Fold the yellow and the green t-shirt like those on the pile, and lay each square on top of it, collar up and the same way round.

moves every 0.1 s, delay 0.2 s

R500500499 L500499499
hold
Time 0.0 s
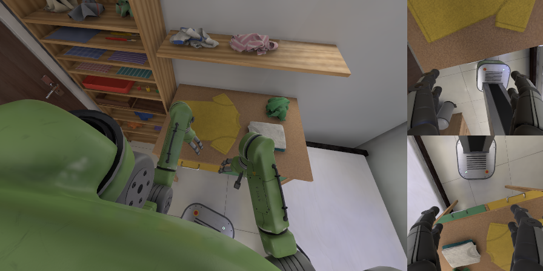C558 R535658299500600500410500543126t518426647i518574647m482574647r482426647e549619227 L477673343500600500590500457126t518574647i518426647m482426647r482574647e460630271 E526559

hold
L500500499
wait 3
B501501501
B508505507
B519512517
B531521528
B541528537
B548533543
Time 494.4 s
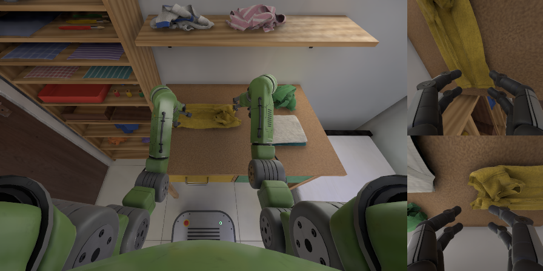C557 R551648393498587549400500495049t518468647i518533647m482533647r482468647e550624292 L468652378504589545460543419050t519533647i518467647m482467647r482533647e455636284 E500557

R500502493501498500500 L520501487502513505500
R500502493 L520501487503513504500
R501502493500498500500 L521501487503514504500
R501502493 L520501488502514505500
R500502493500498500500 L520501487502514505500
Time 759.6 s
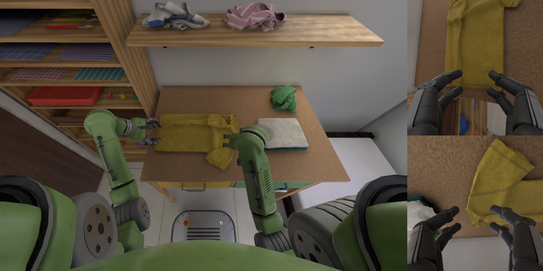C557 R536652336504588548400499509057t518463646i518536647m482536646r482464646e551632239 L442648348541582540501544410049t519532647i518468647m482468647r482532647e445629258 E500557

R500501497
hold
L500500500
Re498511506 Le497507505
Le497507505
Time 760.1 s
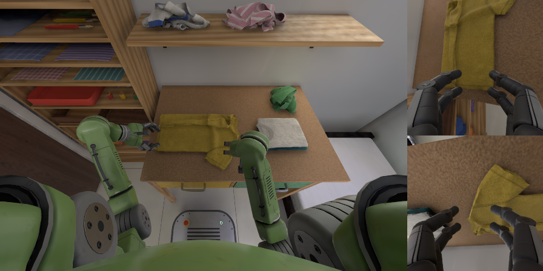C557 R537654331505590543401500510057t518463646i518536647m482536646r482464646e551632237 L442648344543581540500544410050t519533647i518467647m482467647r482533647e446628256 E500557

hold
R499500499 L500500499
R491504498501504500500 L502502497
R484508498502508500500 L503504496502500500500
R481511498502509500500 L504505496502500501500
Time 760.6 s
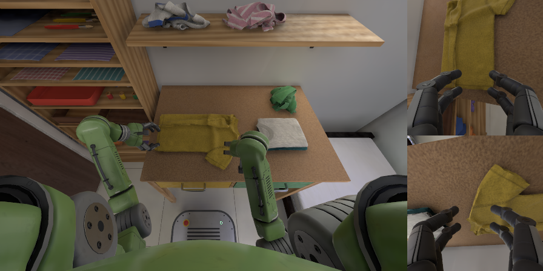C557 R535654331506590544401500512057t518463646i518536647m482536646r482464646e551635239 L442648344543581540500544410050t519533647i518467647m482467647r482533647e446630256 E500557

R482513497502509499500 L505505496502499501500
R484513497502510499500 L505506496502499501500
R487514498502510500500 L504505496503499501500
R490514499502510500500 L504505496503500501500
R493515499502509500500 L504505495502500501500
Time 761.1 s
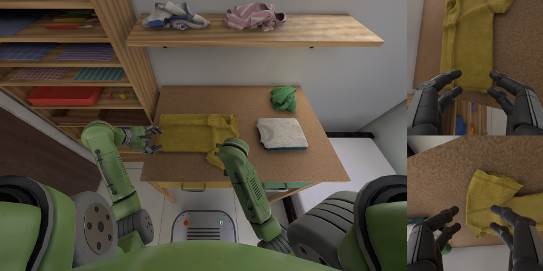C557 R527660330514588545404501528057t518463646i518536647m482536646r482464646e553636241 L444651342541580543500547412050t519533647i518467647m482467647r482533647e448633252 E500557

R496516499502507500500 L505505496502499501500
R498517499502505500500 L505505496503499501500
R500517499 L505505496
R500517499 L504505496502500501500
R501511499
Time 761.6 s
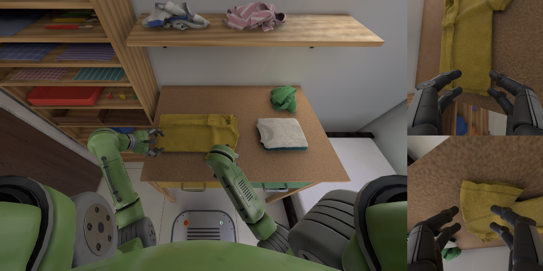C557 R525669330520587545409500541057t518463646i518536647m482536646r482464646e554637241 L447654341539579547500551414050t519533647i518467647m482467647r482533647e451635246 E500557

L501501498
R500500499
R500500499t500503500i500497500m500498500r500502500
Ri500495500m500496500r500505500
Rt500509499i500487498m500487498r500513498
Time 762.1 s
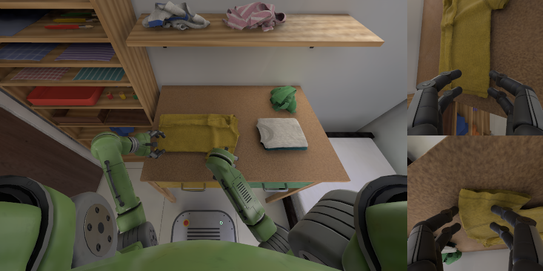C557 R525673330520587546409500541057t518464646i518536647m482536646r482464646e554638240 L447655340539579548500552415050t519533647i518467647m482467647r482533647e451636245 E500557

Rt500502500i500497500m500497500r500503500
Rt500501501i500499501m500500501
Rt500503500i500497500m500497500r500503500
Rt500509498i500488498m500488498r500512498
Rt500515496i500480494m500479494r500521494
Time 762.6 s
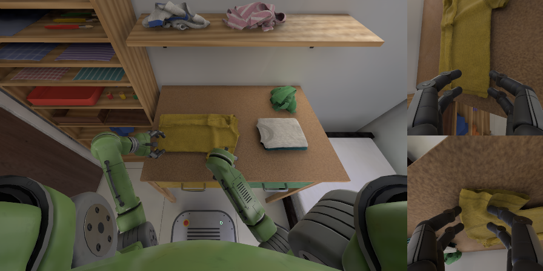C557 R525673330520587546409500541044t518469647i518529646m482530646r482470646e554638240 L447655340539579548500552415050t519533647i518467647m482467647r482533647e451636245 E500557

Rt500518495i500475492m500476492r500525492
Rm500483494r500518494
Rt500506500i500494500m500494500r500506500
Rt500500502i500502503m500501503r500499503
Rt500499502i500504504m500502503r500498503
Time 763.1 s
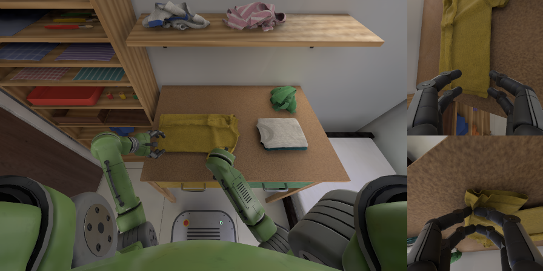C557 R525673330520587546409500541001t518489643i518505641m482507641r482493641e554638240 L447655340539579548500552415050t519533647i518467647m482467647r482533647e451636245 E500557

Rt500497502i500505503m500504502r500496502
Rt500495502i500509503m500508503r500492503
Rt500493502i500511503m500510503r500489503
Rm500508503
hold
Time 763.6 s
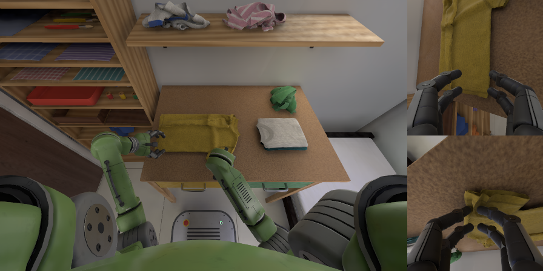C557 R525673330520587546409500541015t518483646i518515645m482515645r482486645e554638240 L447655340539579548500552415050t519533647i518467647m482467647r482533647e451636245 E500557

Rt500502501i500500501m500499501r500501501
Rt500505499i500493498m500492497r500507498
Rt500511496i500484494m500482493r500517494
Rt500514494i500479491m500479491r500521491
Rt500512495i500484493m500484493r500516493
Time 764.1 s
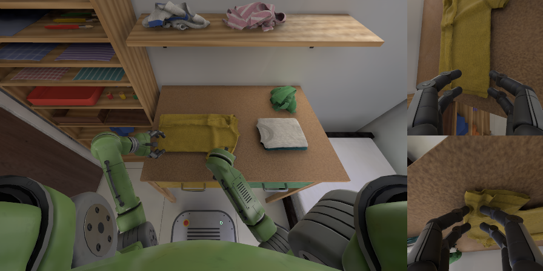C557 R525673330520587546409500541008t518487645i518511644m482510644r482489644e554638240 L447655340539579548500552415050t519533647i518467647m482467647r482533647e451636245 E500557

Rt500509497i500488495m500488495r500513495
Rt500511496i500485493m500485493r500516493
Rt500517492i500477487m500477487r500523487
Rt500519490i500475485m500475485r500525485
Rt500520489i500473484m500474484r500526484
hold
Rm500474484r500527483
Ri500472483
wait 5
R499500500
hold
hold
hold
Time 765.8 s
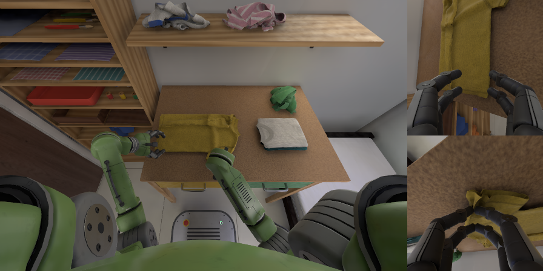C557 R524673330520587546409500541000t518491644i518506643m482505643r482495643e554638241 L447655340539579548500552415050t519533647i518467647m482467647r482533647e451636245 E500557

R503490501500498500500
R506480502500496500500
R506476504500496500500
R505477506500496500500
R504477509499495500500
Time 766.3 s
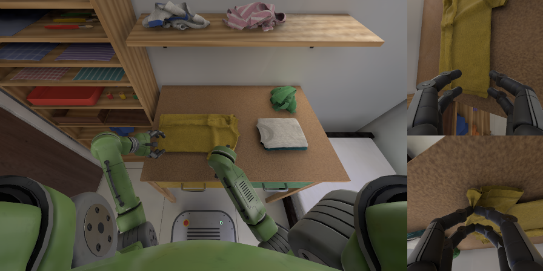C557 R526666332518587546407500537000t518491644i518506643m482505643r482495643e554637241 L447655340539579548500552415050t519533647i518467647m482467647r482533647e451636245 E500557

R504478511498494500500
R503478514497494500500
R502478515497494501500
R502480517497494501500
R503483518497494501500
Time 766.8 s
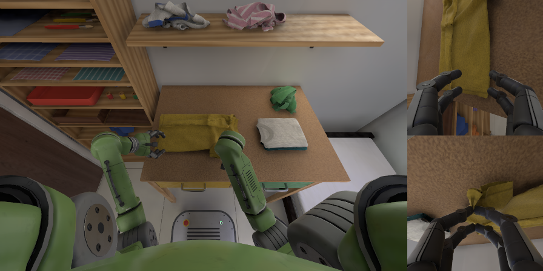C557 R528654339512589544403500526000t518491644i518506643m482505643r482495643e549634248 L447655340539579548500552415050t519533647i518467647m482467647r482533647e451636245 E500557

R502487519498493501500
R502490519498493500500
R502492520498493500500
R501492522498493500500
R501493523498493500500
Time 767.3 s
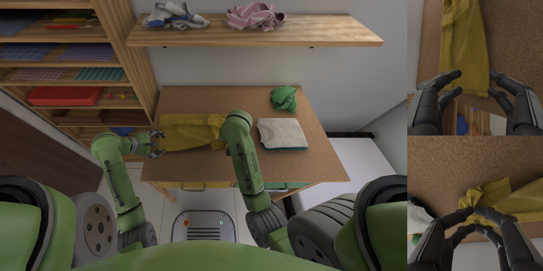C557 R528649348506591541401500515000t518491644i518506643m482505643r482495643e545631259 L447655340539579548500552415050t519533647i518467647m482467647r482533647e451636245 E500557

R500494524498493500500
R500495525498492501500
R500496524498493501500
R500498514499496500500
R500499504
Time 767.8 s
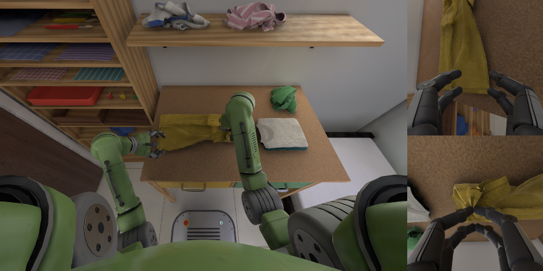C557 R528646362500593537400500501000t518491644i518506643m482505643r482495643e543627273 L447655340539579548500552415050t519533647i518467647m482467647r482533647e451636245 E500557

hold
hold
hold
hold
hold
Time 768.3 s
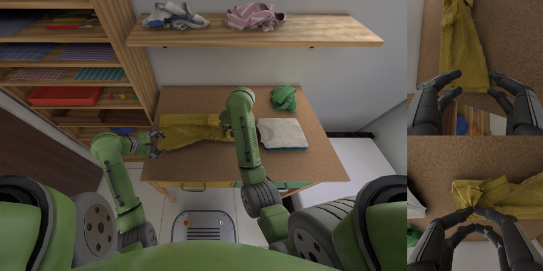C557 R528646363500593537400500500000t518491644i518506643m482505643r482495643e543626275 L447655340539579548500552415050t519533647i518467647m482467647r482533647e451636245 E500557

hold
hold
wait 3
L510500498502499500500
L520501497505499501500t500499500i500501500r500499500
R501499499500499501500 L524502497506499502500
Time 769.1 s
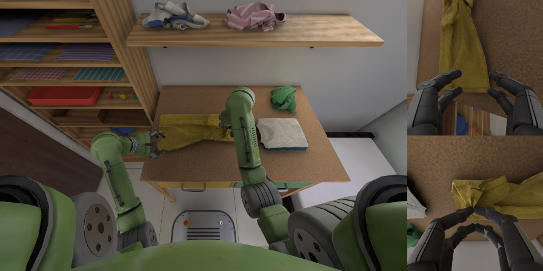C557 R528646363500593537400500500000t518491644i518506643m482505643r482495643e543627274 L448655340539579548500552415050t519533647i518467647m482467647r482533647e452636243 E500557

R501499499500500500500 L501499499500500500500m500502500
Lt500496499i500506499m500507499r500494499
L493499500
hold
R500499498
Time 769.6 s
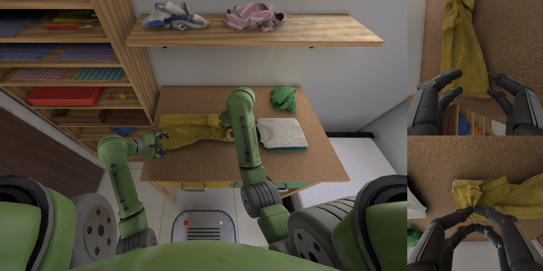C557 R528646363500593537400500500000t518491644i518506643m482505643r482495643e542626275 L451655340538577551500555416043t519530646i518471646m482471646r482529646e452636241 E500557

Lt500501501i500497501m500497501r500503501
R500499500 L500499500t500503501i500495501m500494501r500505501
R500500502 L500499502 B498500500
R500500504 L500499505t500502500m500497500 B495500500
R500499506 L500499506 B493500500
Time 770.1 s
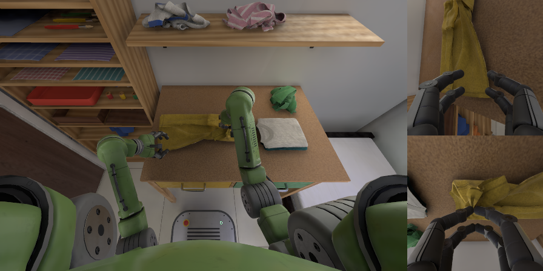C557 R528646363500593537400500500000t518491644i518506643m482505643r482495643e542626275 L451655340538577551500555416045t519530647i518470647m482470647r482530647e452636241 E500557

R500498507 L500499507 B491500500
R500499509 L500499509 B489500500
R500499512 L500499512 B487500500
R500500513 L500500513 B486499500
R500499514 L500499514 B485499500
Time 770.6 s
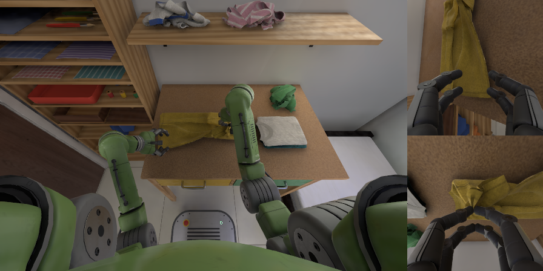C557 R528646367500593537400500500000t518491644i518506643m482505643r482495643e542625278 L451655344538578550500554416047t519532646i518469647m482468647r482531647e450636245 E500557

R501499515 L500499515 B484500500
R501499515 L500499515 B484500500
R500499515 L500499515 B484500501
R500499515 L500499515 B484500501
R500499514 L500499514 B485500500
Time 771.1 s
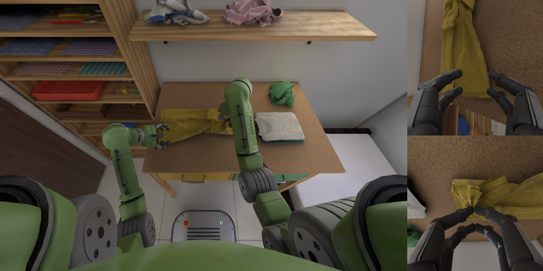C557 R528646376500593537400500500000t518491644i518506643m482505643r482495643e541623285 L451655352538578550500554416047t519532646i518469647m482468647r482531647e448636253 E500557

R500499512 L500499513 B486499500
R500499511 L500499512 B487499500
R501500510 L500500510 B489500500
R500499508 L500499508 B491500500
R499499506 L500499506 B493500500
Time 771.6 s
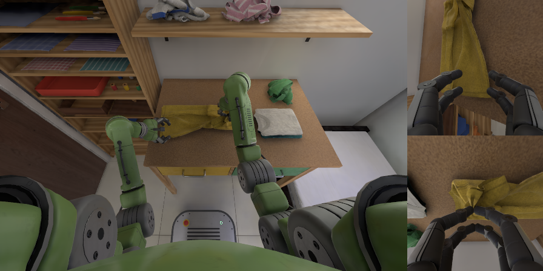C557 R528646384500593537400500500000t518491644i518506643m482505643r482495643e540621292 L451655360538578550500554416047t519532646i518469647m482468647r482531647e446636260 E500557

R500499504 L500500504 B495500500
hold
R500499500
hold
hold
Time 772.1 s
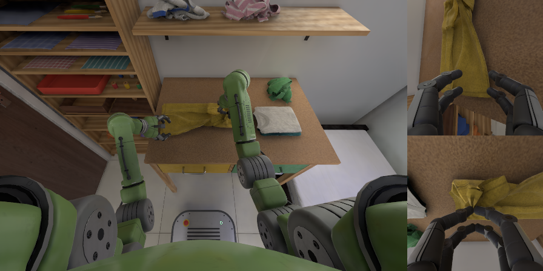C557 R528646386501593537400500500000t518491644i518506643m482505643r482495643e540620294 L451655363538577551500555416047t519532646i518469647m482468647r482531647e446636262 E500557

hold
L502499498i500501500m500501500r500499500
L510500498503499501500t500498499i500504499m500504499r500496499
L518501497505499502500t500494499i500509498m500510498r500491498
L521502497506499502500t500499500i500500501m500499500r500501500
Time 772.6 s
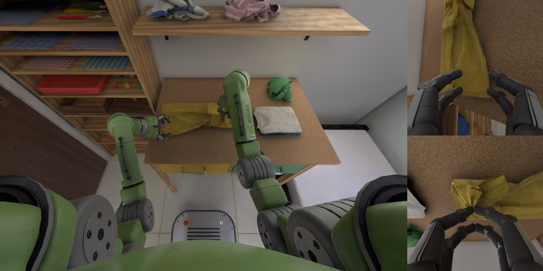C557 R528646386501593537400500500000t518491644i518506643m482505643r482495643e540620293 L452655362538577551500555416047t519532646i518469647m482469647r482531647e447636260 E500557

L521503498506499502500i500497501m500497501r500503501
L520505499506499502500
L519505500506498501500
L517507500506498501500
L516508500507499502500
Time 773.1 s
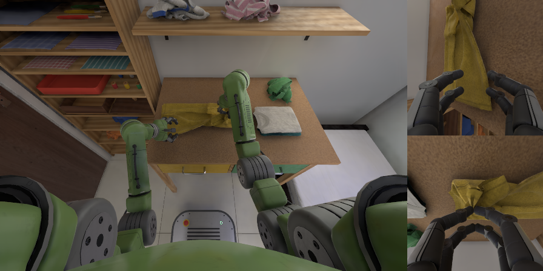C557 R528646386500593537400500500000t518491644i518506643m482505643r482495643e540620293 L462657362534573559500563422044t519530646i518470647m482470647r482530647e449639252 E500557

L515508501507499502500
L513509502506499502500
L512511503504499501500
L510513504
L509515505
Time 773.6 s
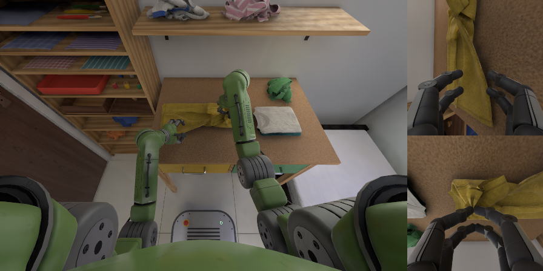C557 R528646386500593537400500500000t518491644i518506643m482505643r482495643e540620293 L470662364530567568500571430044t519530646i518470647m482470647r482530647e449641247 E500557

L508515506
L506509510
L502504514
L498500516
L495499516
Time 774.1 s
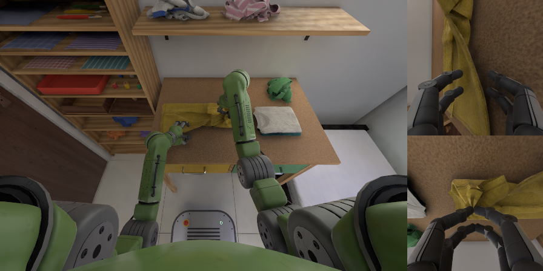C557 R528646386500593537400500500000t518491644i518506643m482505643r482495643e540620293 L474669368530567568500572430044t519530646i518470647m482470647r482530647e450642251 E500557

L491499510
L488499504
L484499500
L481499498
L480499497
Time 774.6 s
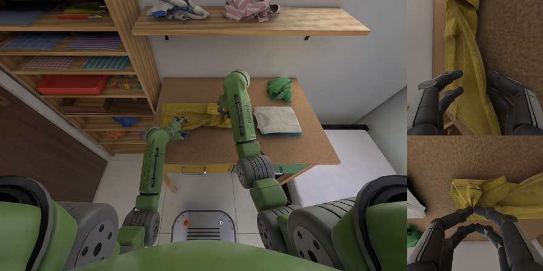C557 R528646386500593537400500500000t518491644i518506643m482505643r482495643e540620293 L469669374530567568500572430044t519530646i518470647m482470647r482530647e450642255 E500557

L480499497
L481499497
L482500498
L482499497
L482500497
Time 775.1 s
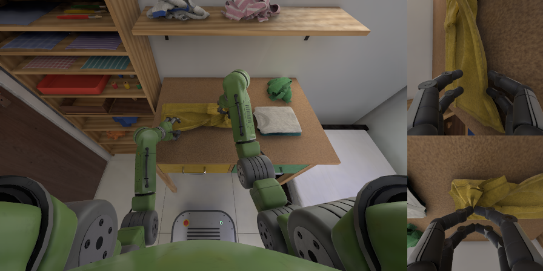C557 R528646386500593537400500500000t518491644i518506643m482505643r482495643e540620293 L458669373530567568500572430044t519530646i518470647m482470647r482530647e449642255 E500557

L482499496
L483499496
L489499497
hold
hold
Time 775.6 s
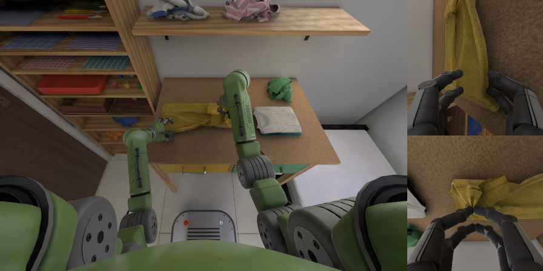C557 R528646386500593537400500500000t518491644i518506643m482505643r482495643e540620293 L450669372530567568500572430044t519530646i518470647m482470647r482530647e448642255 E500557

hold
hold
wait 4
L500500501495500500500i500501500m500501500r500499500
L500501502489500500500
L501501503486500500500t500497500i500506499m500506499r500494499
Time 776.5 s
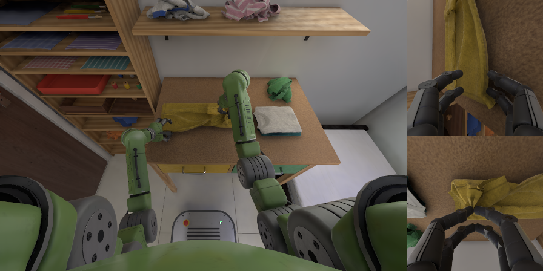C557 R528646386500593537400500500000t518491644i518506643m482505643r482495643e540620293 L449669372530569566500570428044t519530646i518470647m482470647r482530647e448641256 E500557

L501501502485500500500t500499501i500502500m500501500r500499500
L500500502485500500500t500498500i500504499m500504499r500496499
L500500502485500501500t499500500i500500501m500501500r500500501
L500501502485500500500t500499500i500499500m500499500r500501500
L500501502486500500500i500501500m500500501r500499500
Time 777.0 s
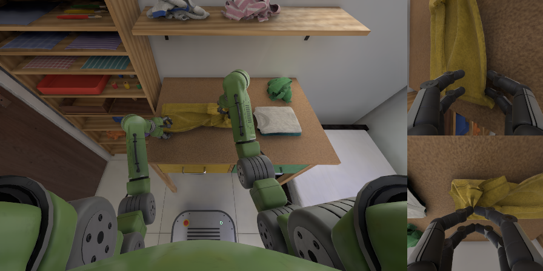C557 R528646386501593537400500500000t518491644i518506643m482505643r482495643e540620293 L449670373530584546500549413038t518528646i518474646m482474646r482526646e445636270 E500557

L500501501486500500500i500499500m500499500r500501500
L500501501486500500500t500499500i500501500m500501500r500499500
L500502501485500500500i500500501m500500499
L500502502485500501500i500501500m500501500
L501501502486500501500t500499500
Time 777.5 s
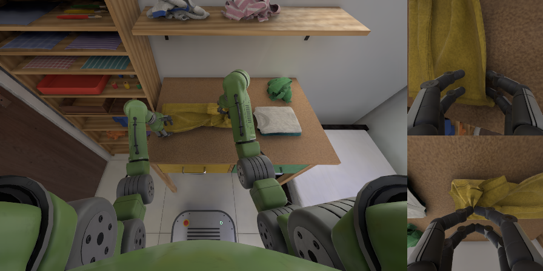C557 R528646386501593537400500500000t518491644i518506643m482505643r482495643e540620293 L449672373530593520500521402037t518527647i518473647m482474646r482526647e443629284 E500557

L501501501487500500500
L500500500492500500500
L500499499497500500500
hold
Lt500498500i500502500m500502500r500497500
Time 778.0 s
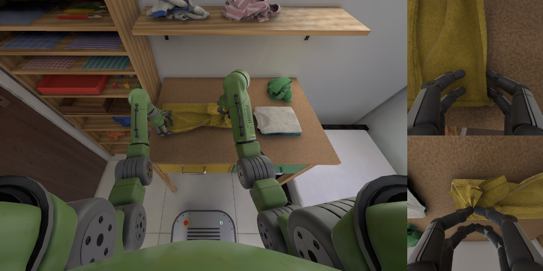C557 R528646385501593537400500500000t518491644i518506643m482505643r482495643e540620293 L449673373529595506500506400036t518526647i518474647m482474646r482526647e443622293 E500557

Lt500495498i500508498m500507498r500492498
L500500499t500489496i500516495m500516495r500484495
Lt500487496i500519494m500519494r500481494
Lt500492499i500511497m500511497r500489497
Li500504500m500504500r500497500
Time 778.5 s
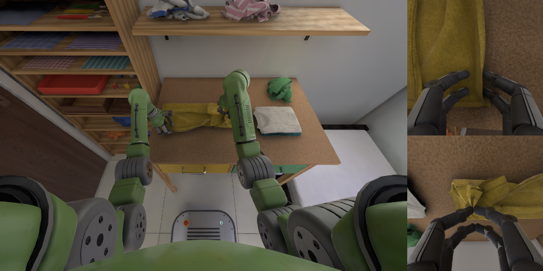C557 R528646385500593537400500500000t518491644i518506643m482505643r482495643e540620293 L449673373529595506500506400011t518515643i518488642m482488642r482512642e443623294 E500557

Lt500500502i500498502m500499502r500501502
L501499498i500497502m500498502r500502502
Lt500502501i500496502m500497502r500503502
Lt500504501i500493502m500494502r500506502
Lt500503502i500495503m500496502r500504502
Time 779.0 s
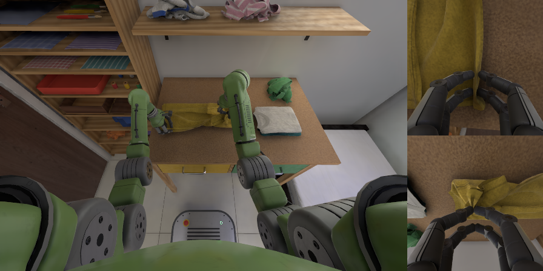C557 R528646385500593537400500500000t518491644i518506643m482505643r482495643e540620293 L449673373529595506500506400007t518513645i518490644m482489644r482511644e443623293 E500557

L500499498t500502501i500497502
Lt500497499i500504499m500505499r500495499
Lt500493497i500511496m500511496r500489496
hold
L500500499t500491496i500513494m500513494r500486494
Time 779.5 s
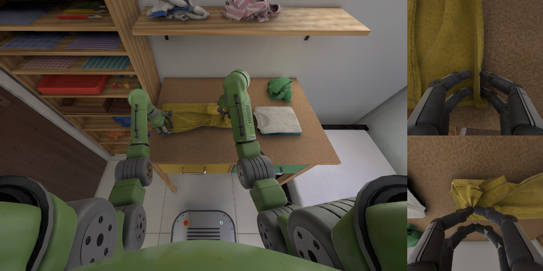C557 R528646385500593537400500500000t518491644i518506643m482505643r482495643e540620293 L449673373529595506500506400007t518513645i518489644m482490644r482510645e443623293 E500557

Lt500490496i500513494m500515493r500484493
L500499498t500484493i500521488m500524487r500476487
L501499498t500481491i500526485m500528483r500472483
Lt500481490i500527484m500529483r500471483
Lr500471482
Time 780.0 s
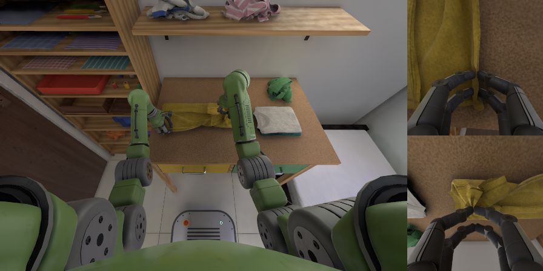C557 R528646385500593537400500500000t518491644i518506643m482505643r482495643e540620293 L449673373529595506500506400000t518509644i518493643m482492644r482508644e443623293 E500557

L500499498t500480489i500528483m500529482r500470482
Lm500530482
hold
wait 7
R501500504500497500500 L498491501
R501501510500494500500 L495483502501500500500
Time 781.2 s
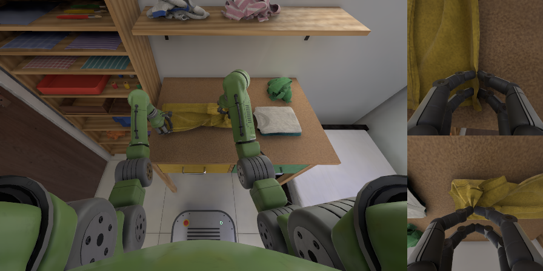C557 R528646385500593537400500500000t518491644i518506643m482505643r482495643e540620293 L449673372529595506500506400000t519509644i518494643m482492644r482508644e443623293 E500557

R501502512500493500500 L494482504
R501504511500494501500 L495486504501500500500
R500506512501494501500 L496488506501500500500
R500507513502494500500 L497491508
R500509513502494500500 L497493511
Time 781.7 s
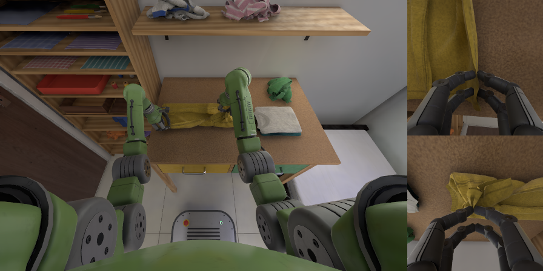C557 R528648392496593537401500489000t518491644i518506643m482505643r482495643e541619298 L447666375529595508500508400000t519509644i518494643m482492644r482508644e441619295 E500557

R500512512501494500500 L498495512
R501514510501494500500 L498496513
R501514508502495500500 L499497512
R500515506502496501500 L499499511
R499514505501496501500 L500502510
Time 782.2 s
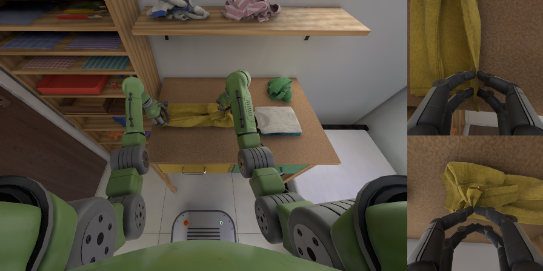C557 R527656398492592538402500478000t518491644i518506643m482505643r482495643e542619301 L445664382530595507500508400000t519509644i518494643m482492644r482507644e440615301 E500557

R500515504501496500500 L500504510
R500516503502496500500 L500507509
R500518502502497500500 L501510509
R500517501501497501500 L501511507
R501510500 L501506504
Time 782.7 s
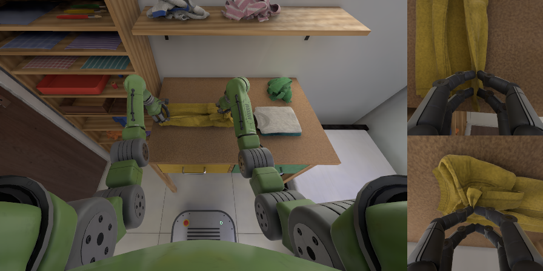C557 R527664401489591539404500472000t518491644i518506643m482505643r482495643e542622301 L445667387530595507500507400000t519509644i518494643m482492644r482507644e440613307 E500557

hold
L501499499
R500499498
hold
hold
